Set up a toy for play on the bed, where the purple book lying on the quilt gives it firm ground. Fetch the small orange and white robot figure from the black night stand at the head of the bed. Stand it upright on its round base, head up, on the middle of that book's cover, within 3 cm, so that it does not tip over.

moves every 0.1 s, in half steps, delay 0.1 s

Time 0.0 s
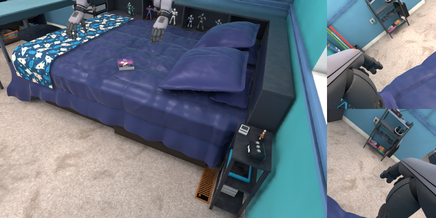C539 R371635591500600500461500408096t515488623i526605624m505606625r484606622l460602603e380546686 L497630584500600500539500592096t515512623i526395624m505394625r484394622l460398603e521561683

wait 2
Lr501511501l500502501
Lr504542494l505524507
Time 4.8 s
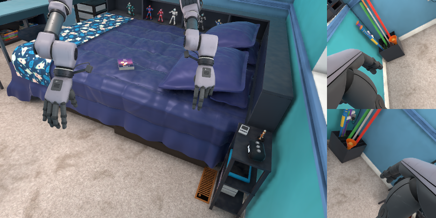C539 R421635396500600500491500400096t515488623i526605624m505606625r484606622l460602603e401546489 L543630428500600500509500600096t515512623i526395624m505394625r489460567l473463560e535561530

hold
hold
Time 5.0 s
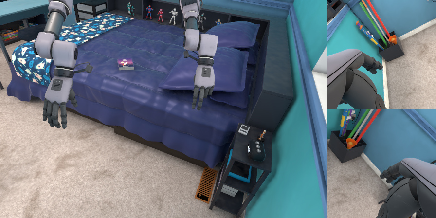C539 R421635397500600500491500400096t515488623i526605624m505606625r484606622l460602603e401546489 L543630428500600500509500600096t515512623i526395624m505394625r489460567l473463560e535561530

hold
hold
R500504500e500504500 L500504500
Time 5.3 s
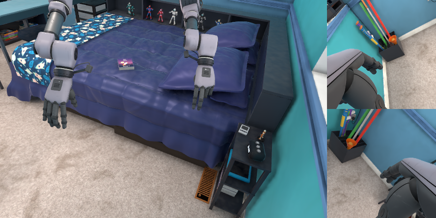C539 R421635397500600500491500400096t515488623i526605624m505606625r484606622l460602603e401546489 L543630428500600500509500600096t515512623i526395624m505394625r489460567l473463560e535561530

R500514500e500514500 L500514500e500514500
R500530500e500530500 L500530500e500530500
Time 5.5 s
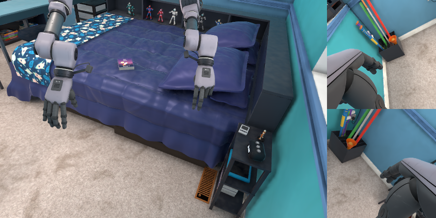C539 R421635397500600500491500400096t515488623i526605624m505606625r484606622l460602603e401546489 L543631428500600500509500600096t515512623i526395624m505394625r489460567l473463560e535562530

R500546500e498536493 L500546500e498542499
R500556500e497528480 L500556500e495546496
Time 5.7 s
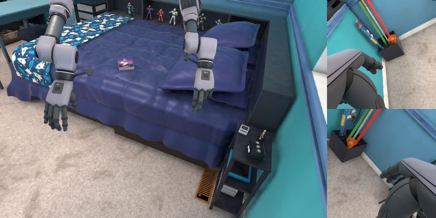C539 R421638397500600500491500400096t515488623i526605624m505606625r484606622l460602603e401549489 L543633428500600500509500600096t515512623i526395624m505394625r489460567l473463560e535564530

R501552498e499532487 L500550500e496544499
R499546497e498538493 L498544499e500544500
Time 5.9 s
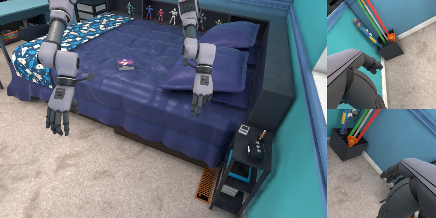C539 R421645397500600500491500400096t515488623i526605624m505606625r484606622l460602603e401552487 L543641428500600500510500600096t515512623i526395624m505394625r489460567l473463560e535569529

R500544500e500544500 L501544503e500544500
R500544500e501548503 L500546500e500544500
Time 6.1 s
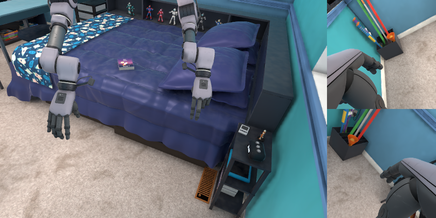C539 R421649397500600500491500400096t515488623i526605624m505606625r484606622l460602603e401556487 L543644428500600500510500600096t515512623i526395624m505394625r489460567l473463560e535574529

R500534500e503556514 L500536500e503542503
R500524500e503556520 L500524500e505536504
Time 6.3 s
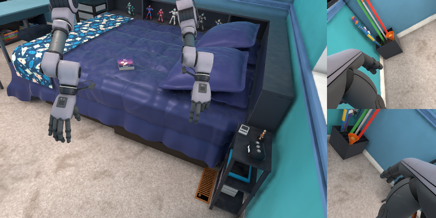C539 R421654397500600500491500400096t515488623i526605624m505606625r484606622l460602603e401561487 L543650428500600500510500600096t515512623i526395624m505394625r489460567l473463560e535578529

hold
hold
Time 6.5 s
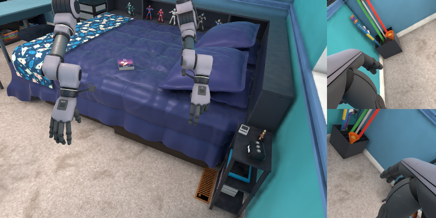C539 R421656397500600500491500400096t515488623i526605624m505606625r484606622l460602603e401567489 L543652428500600500509500600096t515512623i526395624m505394625r489460567l473463560e535582530

R501498498
hold
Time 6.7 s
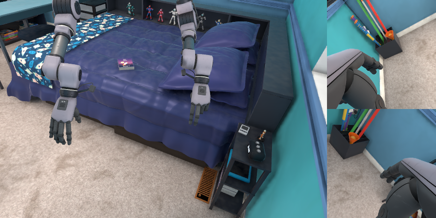C539 R421656397500600500491500400096t515488623i526605624m505606625r484606622l460602603e401568489 L543651428500600500509500600096t515512623i526395624m505394625r489460567l473463560e535583530

hold
L500500500
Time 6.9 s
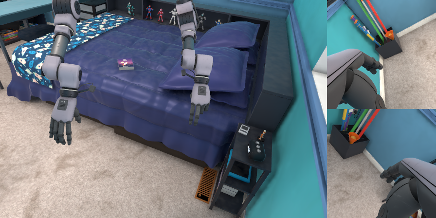C539 R421656397500600500491500400096t515488623i526605624m505606625r484606622l460602603e401568489 L543651428500600500509500600096t515512623i526395624m505394625r489460567l473463560e535583530

R500504500e500504500
R500508500e500508500
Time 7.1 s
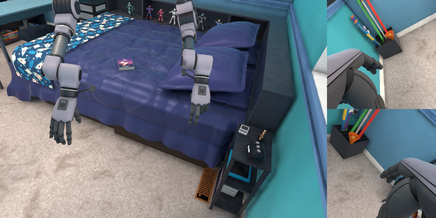C539 R421656397500600500491500400096t515488623i526605624m505606625r484606622l460602603e401568489 L543651428500600500509500600096t515512623i526395624m505394625r489460567l473463560e535583530

R500512500e500512500
R500516500e500516500 L500498500e507514505
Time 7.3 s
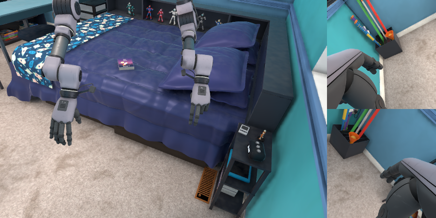C539 R421657397500600500491500400096t515488623i526605624m505606625r484606622l460602603e401568489 L543652428500600500509500600096t515512623i526395624m505394625r489460567l473463560e536583530

R500520500e500520500 Le509518506
R500524500e500524500 Le510520506
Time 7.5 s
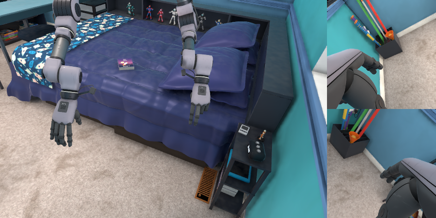C539 R421659397500600500491500400096t515488623i526605624m505606625r484606622l460602603e401570489 L543651428500600500509500600096t515512623i526395624m505394625r489460567l473463560e536585530

R500526500e500528500 Le512524507
R500532500e500534500 Le514526508
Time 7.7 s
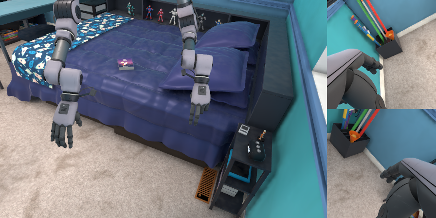C539 R421662397500600500491500400096t515488623i526605624m505606625r484606622l460602603e401572489 L543651428500600500509500600096t515512623i526395624m505394625r489460567l473463560e537587531

R500534500e500536500 Le515528506
R500536500e500538500 Le517530507
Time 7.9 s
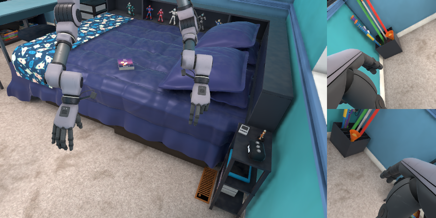C539 R421665397500600500491500400096t515488623i526605624m505606625r484606622l460602603e401576489 L543651428500600500509500600096t515512623i526395624m505394625r489460567l473463560e538590532

R500538500e500540500 Le519532506
R500542500e500540500 Le519532506
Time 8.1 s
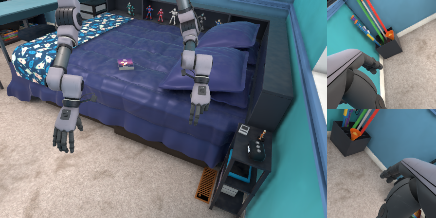C539 R421669397500600500491500400096t515488623i526605624m505606625r484606622l460602603e401579489 L543651428500600500509500600096t515512623i526395624m505394625r489460567l473463560e540593532

R500546500e499540497 Le520532504
R501546498e500540496 Le522532504
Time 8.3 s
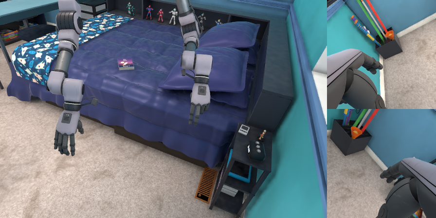C539 R421674397500600500491500400096t515488623i526605624m505606625r484606622l460602603e401584489 L543651428500600500509500600096t515512623i526395624m505394625r489460567l473463560e542596533

R501546498e499542497 Le523534503
R500546500e501542498 Le523532501
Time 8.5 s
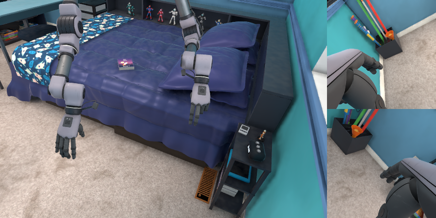C539 R421679397500600500491500400096t515488623i526605624m505606625r484606622l460602603e401588489 L543651428500600500509500600096t515512623i526395624m505394625r489460567l473463560e544600533

R500548500e500540496 Le523532501
R500548500e500540496 Le524530499
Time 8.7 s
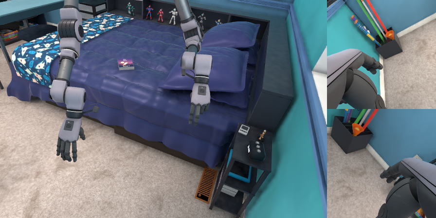C539 R421682397500600500491500400096t515488623i526605624m505606625r484606622l460602603e401592488 L543651428500600500509500600096t515512623i526395624m505394625r489460567l473463560e546603534

R500546500e500540496 Le524530499
R500546500e500538496 Le525528497
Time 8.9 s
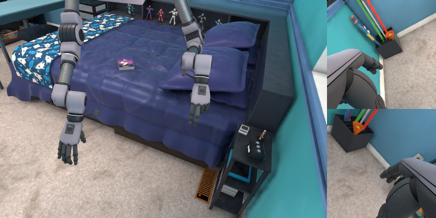C539 R421688397500600500491500400096t515488623i526605624m505606625r484606622l460602603e401596488 L543651428500600500509500600096t515512623i526395624m505394625r489460567l473463560e549606533

R500546500e499540497 Le525526497
R500544500e500544500 Le526526495
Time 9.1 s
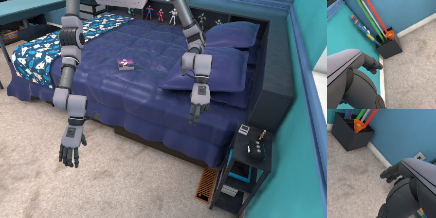C539 R421692397500600500491500400096t515488623i526605624m505606625r484606622l460602603e401600487 L543651428500600500509500600096t515512623i526395624m505394625r489460567l473463560e551609533

R500542500e500548504 Le526524495
R500538500e501550509 Le528524494
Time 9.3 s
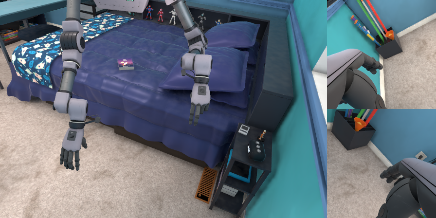C539 R421697397500600500491500400096t515488623i526605624m505606625r484606622l460602603e401605487 L543651428500600500509500600096t515512623i526395624m505394625r489460567l473463560e554612533

R500536500e501554513 Le528522494
R500534500e501552513 Le526520493
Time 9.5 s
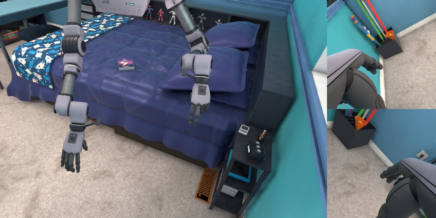C539 R421702397500600500491500400096t515488623i526605624m505606625r484606622l460602603e401610488 L543651428500600500509500600096t515512623i526395624m505394625r489460567l473463560e557615532

R500530500e502540507 L500500500e524516494
R500526500e501528503 Le519512495
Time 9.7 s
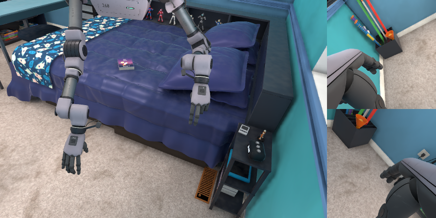C539 R421705397500600500491500400096t515488623i526605624m505606625r484606622l460602603e401615489 L543651428500600500509500600096t515512623i526395624m505394625r489460567l473463560e560617532

R500522500e500522500 Le515510495
R500520500e500518500 L500502500e512508496
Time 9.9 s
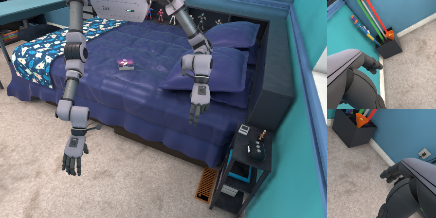C539 R421707397500600500491500400096t515488623i526605624m505606625r484606622l460602603e401619489 L543651428500600500509500600096t515512623i526395624m505394625r489460567l473463560e562618531

R500516500e500514500 Le510506497
R500510500e500510500 L500502500
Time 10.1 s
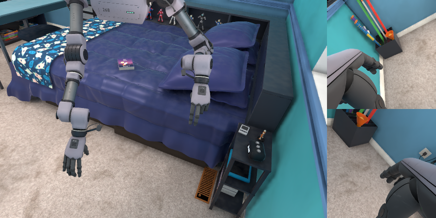C539 R421710397500600500491500400096t515488623i526605624m505606625r484606622l460602603e401621489 L543651428500600500509500600096t515512623i526395624m505394625r489460567l473463560e563619531

R500506500e500506500
hold
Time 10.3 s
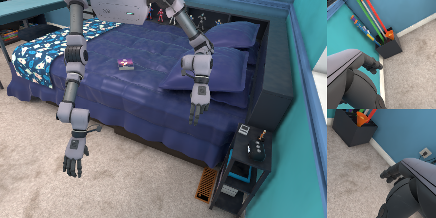C539 R421710397500600500491500400096t515488623i526605624m505606625r484606622l460602603e401622489 L543651428500600500509500600096t515512623i526395624m505394625r489460567l473463560e564619531

hold
hold
L517504494499494497500t500497501i500502501m500503500
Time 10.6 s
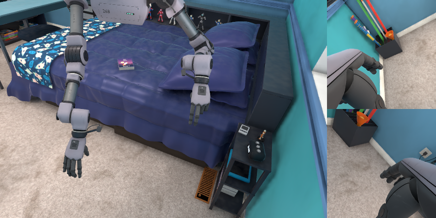C539 R421711397500600500491500400096t515488623i526605624m505606625r484606622l460602603e401622489 L543651428500600500509500600096t515512623i526395624m505394625r489460567l473463560e564619530

L539508488500486496500t500494501i499506501m500506500
L568514482498478493500t500491501i499509501m500509500
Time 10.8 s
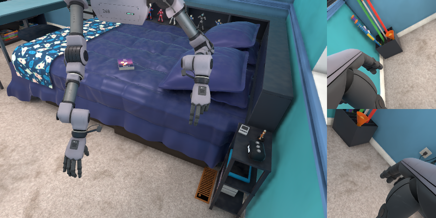C539 R421711397500600500491500400096t515488623i526605624m505606625r484606622l460602603e401622489 L544652428501600500508500600096t515512623i526395625m505394625r489460567l473463560e564619530

L588516479497472492500t500490500i499510500m500510500
L600520486497468490500t500490500i499509500m500511500
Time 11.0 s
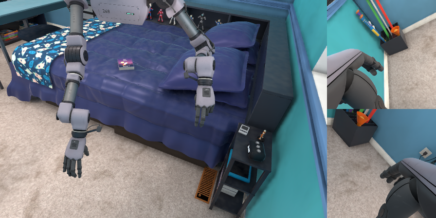C539 R421711397500600500491500400096t515488623i526605624m505606625r484606622l460602603e401622489 L551653426503600500500500600090t515506624i525401626m505400625r489460567l473463560e566618530

L609520492497468490500t500490500i499509500m500511500
L608520498498470488500t500490500i499510500m500511500
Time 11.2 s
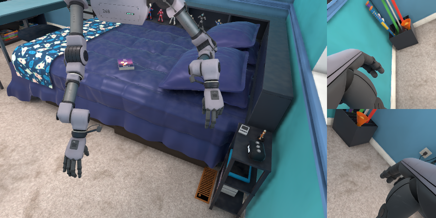C539 R421711397500600500491500400096t515488623i526605624m505606625r484606622l460602603e401622489 L558654424505600499492501600080t515501624i525407626m505405625r489460567l473463560e568616530

L606520503500472489500t500489500i499511500m500510500
L606520510499472491500t500489500i499510500m500510500
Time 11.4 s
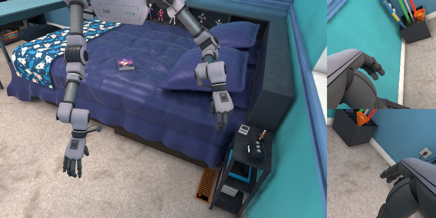C539 R421711397500600500491500400096t515488623i526605624m505606625r484606622l460602603e401622489 L573657424509600500479502598064t515493624i524414626m505414625r489460567l473463560e571613530

L609520513499472491500t500496500i500501500m500502500r500500499
L606518516501476492500t501485498i500507499m500508498r500500497l500500498
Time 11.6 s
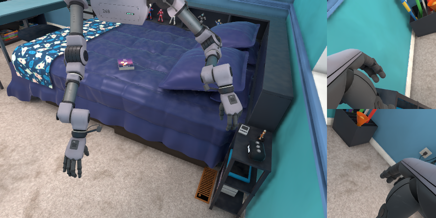C539 R421711397500600500491500400096t515488623i526605624m505606625r484606622l460602603e401622489 L584659424512599501469503595050t515486624i523421626m505421625r489460567l473463560e573610530

L609520519501476492500t499500500i500504500m500503500r500500499l500500499
L605518522501476492500t499499500m500503500r500500501l500500501
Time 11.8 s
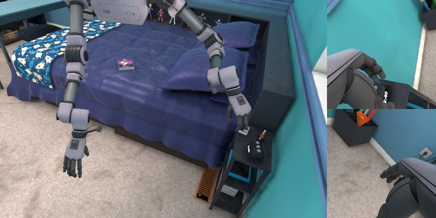C539 R421711397500600500491500400096t515488623i526605624m505606625r484606622l460602603e401622489 L592661426514599502462504592048t515484624i523421626m505422625r489460566l473463560e575607530

L606518527502476490500t500493499i500504499m500503500r500500501l500500501
L603518528501478492500t500500501i500500499m500500501r500500501
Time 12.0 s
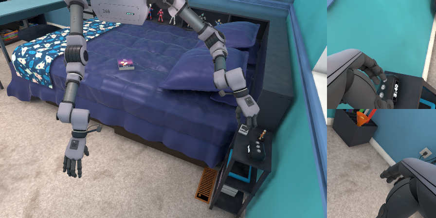C539 R421711397500600500491500400096t515488623i526605624m505606625r484606622l460602603e401622489 L606663428517598504453504588040t515481624i523426626m505425625r489460565l473463559e576605529

L602518530503480493500i500499500m500499500
L600516531503480493500t500505501
